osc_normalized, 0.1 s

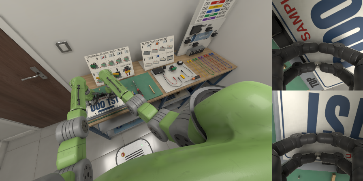R 567 -11 53, -8 -1 -100, -13 99 0, 0, tips 18 -8 130, 18 6 130, -18 11 129, -18 -11 129. L 577 153 53, -3 -8 -100, -89 46 -1, 0, tips 18 7 130, 18 -6 130, -18 -11 129, -18 11 129. Base. Camera 99 -28 759, 52 -22 -82, -39 -92 0

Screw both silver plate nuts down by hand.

[0.010, 0.021, -0.001, -0.015, 0.003, -0.344, 1.00, 0.000, 0.000, 0.000, 0.000, 0.000, 0.000, 0.000, 0.000, 0.000, 0.000, 0.000, 0.000, -0.019, 0.019, -0.002, 0.007, 0.007, -0.344, 1.00, 0.000, 0.000, 0.000, 0.000, 0.000, 0.000, 0.000, 0.000, 0.000, 0.000, 0.000, 0.000, 0.000, 0.000, 0.000]
